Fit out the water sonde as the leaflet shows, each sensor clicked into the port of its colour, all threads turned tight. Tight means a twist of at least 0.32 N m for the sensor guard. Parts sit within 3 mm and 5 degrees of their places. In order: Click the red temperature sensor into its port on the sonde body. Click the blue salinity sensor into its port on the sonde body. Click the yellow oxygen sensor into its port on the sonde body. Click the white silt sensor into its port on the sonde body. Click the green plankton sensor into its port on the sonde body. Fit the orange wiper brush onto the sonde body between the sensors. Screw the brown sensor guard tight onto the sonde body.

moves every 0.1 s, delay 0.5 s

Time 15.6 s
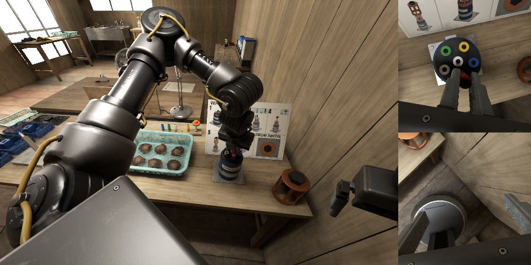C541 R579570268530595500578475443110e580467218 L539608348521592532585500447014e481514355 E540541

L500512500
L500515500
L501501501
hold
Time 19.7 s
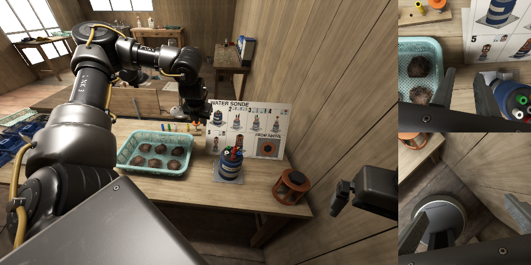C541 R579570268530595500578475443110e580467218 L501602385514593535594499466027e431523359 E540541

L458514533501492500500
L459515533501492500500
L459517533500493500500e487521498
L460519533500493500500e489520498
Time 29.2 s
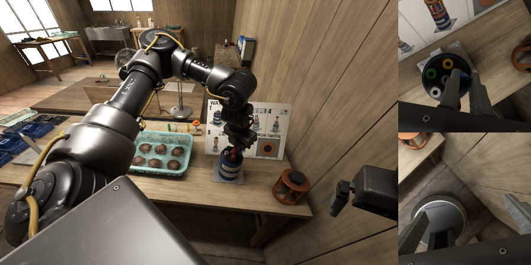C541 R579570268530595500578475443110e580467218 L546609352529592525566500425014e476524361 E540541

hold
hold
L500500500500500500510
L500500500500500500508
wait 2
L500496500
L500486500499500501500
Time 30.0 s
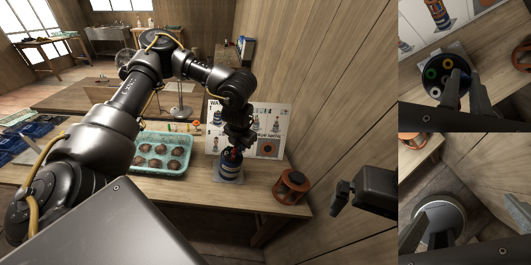C541 R579570268530595500578475443110e580467218 L546609352529592525566500425014e476524361 E540541

L500478500
L499477501
L496481505500500500505
L489487514
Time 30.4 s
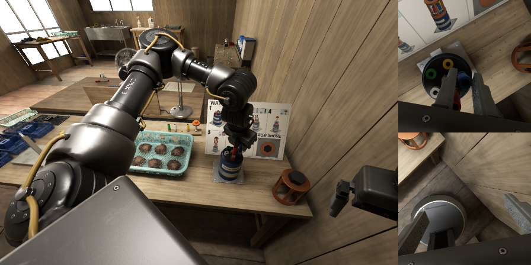C541 R579570268530595500578475443110e580467218 L546608352529592525566500425022e476524361 E540541

L480494524500501500500
L472501534
L467505539500502500500e455511507
L465509541500503500500e454514505
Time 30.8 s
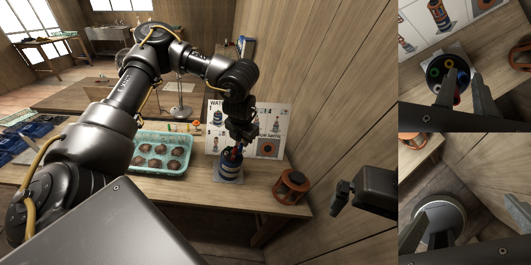C541 R579570268530595500578475443110e580467218 L546601353528593524566500425022e473519359 E540541

L465510541501503500500e455517504
L465511540501502500500e458518502
L466512540501503500500e462517500
L466513540500503500500e465515498
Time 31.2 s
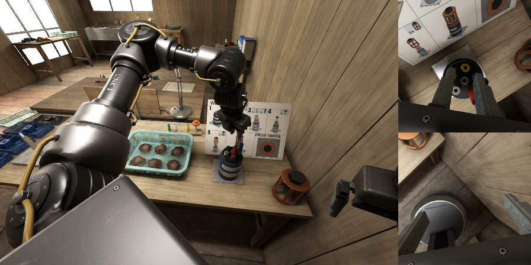C541 R579570268530595500578475443110e580467218 L537599363529593524565499424027e458522362 E540541

L466514541500503500500
L467514541500503500500
L467515541501503500500
L468515542501503500500
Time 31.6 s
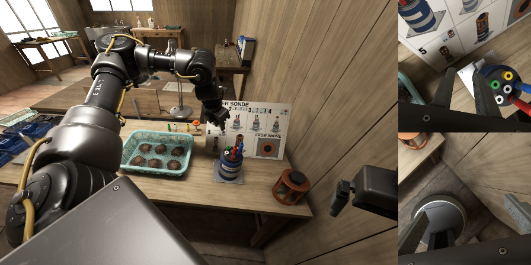C541 R579570268530595500578475443110e580467218 L521603382530593523561500421027e441529363 E540541

L469516542500503500500
L469516542500503500500
L470519541501502500500
L473522540501502500500e505509503
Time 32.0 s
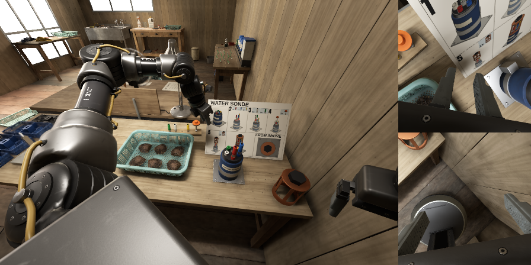C541 R579570268530595500578475443110e580467218 L507609400531593522558500418027e430535362 E540541

L477526536501502500500e511511505
L483529527e512513505
L489531518501501500500
L496527509
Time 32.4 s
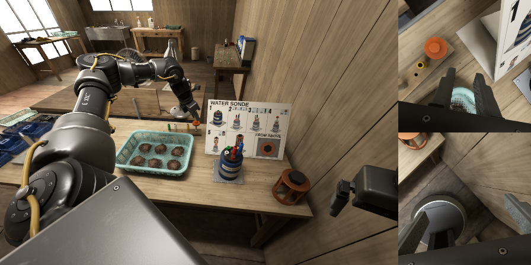C541 R579570268530595500578475443110e580467218 L495616415532593520555499416027e427540362 E540541

L499520502
L501509499
hold
hold
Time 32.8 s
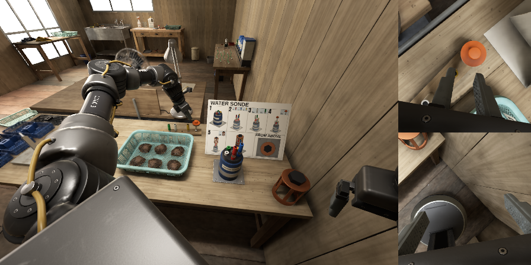C541 R579570268530595500578475443110e580467218 L487627428533592520553500415027e432545364 E540541

hold
L500506499
L500512499500500499500
L500516499
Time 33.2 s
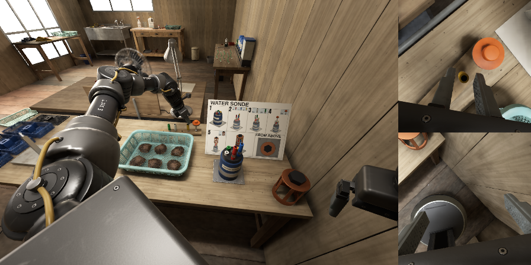C541 R579570268530595500578475443110e580467218 L486634430533592520552500415027e433548364 E540541

L500517500
L500515500
L500512500500499500497
L501508500
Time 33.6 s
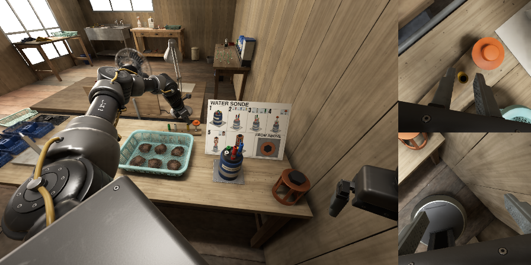C541 R579570268530595500578475443110e580467218 L486636429533592520552500415027e433550365 E540541

L501504500500500500500
hold
hold
L500499499500500500476
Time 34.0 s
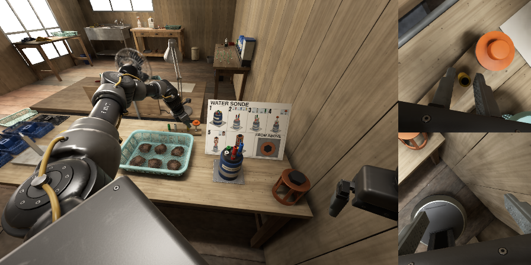C541 R579570268530595500578475443110e580467218 L486643429533592520553500415027e434553365 E540541

hold
hold
L500500500
hold
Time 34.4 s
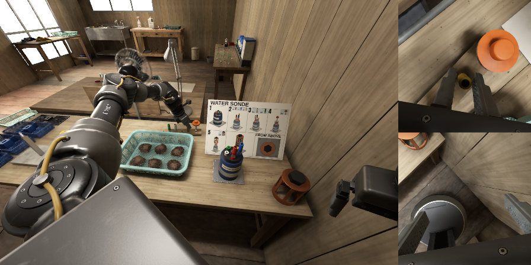C541 R579570268530595500578475443110e580467218 L486644430533592520553500415024e434554365 E540541

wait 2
L500490500
L499479499
L498466496500499500500
L497457491500497500500
L498451484500495500500
